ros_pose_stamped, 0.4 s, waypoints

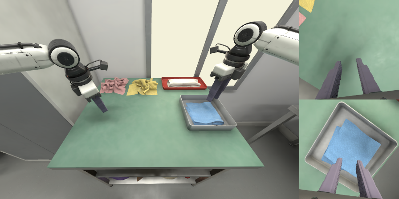R 512 -304 138, 0 0 -100, 43 -90 0, 34. L 481 226 107, 16 -3 -99, -79 -61 -11, 36. Base. Head 0 43. Camera 153 0 457, 73 0 -68, 0 -100 0
right_pose: {position: {x: 0.5124, y: -0.3045, z: 0.1378}, orientation: {x: 0.975, y: 0.221, z: 0.000, w: 0.000}}
right_gripper: {position: 0.0339}
left_pose: {position: {x: 0.4807, y: 0.2261, z: 0.1066}, orientation: {x: -0.893, y: 0.442, z: -0.079, w: 0.020}}
left_gripper: {position: 0.0357}
base: {forward: 0.0000, left: 0.0000, turn_left: 0.000}
head: {pan: 0.000, tilt: 0.749}

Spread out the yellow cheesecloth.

right_pose: {position: {x: 0.4985, y: -0.2876, z: 0.1376}, orientation: {x: 0.931, y: 0.365, z: -0.003, w: 0.001}}
right_gripper: {position: 0.0369}
left_pose: {position: {x: 0.5379, y: 0.2001, z: 0.1024}, orientation: {x: -0.964, y: 0.243, z: -0.105, w: 0.011}}
left_gripper: {position: 0.0387}
